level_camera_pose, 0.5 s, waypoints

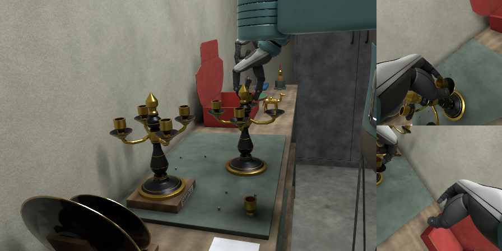R 196 145 1110, 0 100 0, -100 0 1, 28, tips 15 17 124, 15 76 125, 6 44 74. L 157 207 902, 0 100 0, 97 0 -24, 14, tips 15 -25 124, 15 -65 125, 6 -43 74. Camera 408, -2 30 95, 100 8 0
R549536527500600500400500501028t500500500i500500500m500500500 L539552476500600500597500476014t500500500i500500500m500500500

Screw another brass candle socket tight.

Ri500501500 L539552475500600500529500404000t501486497i502513496m500500494
